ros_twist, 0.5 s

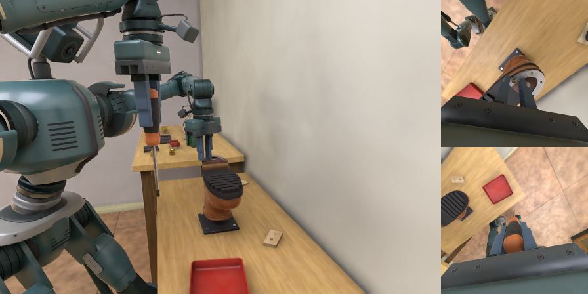R 421 -152 408, 0 1 -100, 10 -99 -1, 27. L 362 251 230, 0 1 -100, 50 87 0, 20. Base. Camera 685 -585 469, -30 93 -23, 95 30 -3

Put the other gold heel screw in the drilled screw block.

right_twist: {linear: {x: 0.000, y: 0.000, z: 0.000}, angular: {x: 0.00, y: 0.00, z: 0.00}}
right_gripper: {position: 0.000}
left_twist: {linear: {x: 0.000, y: -0.001, z: 0.002}, angular: {x: 0.00, y: 0.00, z: 0.00}}
left_gripper: {position: 0.007}
cmd_vel: {linear: {x: 0.000, y: 0.000}, angular: {z: 0.000}}
